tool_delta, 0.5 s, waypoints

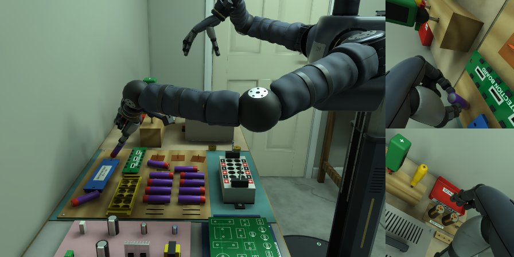R 35 143 1182, 0 100 0, -100 0 6, 96, tips 15 -12 123, 21 106 124, 4 106 125, -13 107 122, -28 104 102. L -213 373 881, -49 87 5, -9 0 -100, 7, tips 15 -30 124, 16 -60 125, 6 -44 71, -10 -41 63, -21 -40 56. Base. Camera 430, 0 35 94, 100 -1 0

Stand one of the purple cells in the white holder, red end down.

R500500500 L496501483497502497493t501494499i500503499m500500498r500500500l500500500 B500500500
